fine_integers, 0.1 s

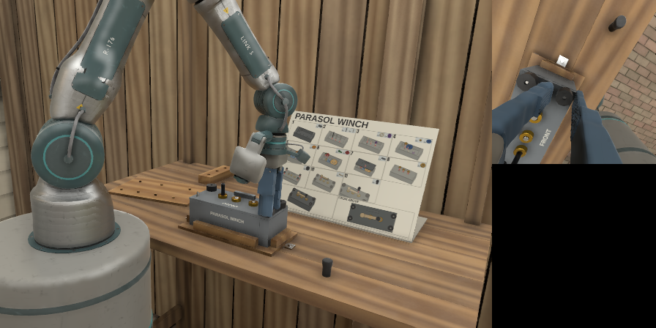R 387 -196 98, -7 -3 -100, -92 -37 8, 36. Base. Camera -322 -802 465, 70 66 -27, 70 -72 4
38717,-19560,9805,25528,-17194,-723,3608,0,0,0

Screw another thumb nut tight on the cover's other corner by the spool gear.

39140,-20030,9769,28316,-11703,-446,3607,5,-2,0
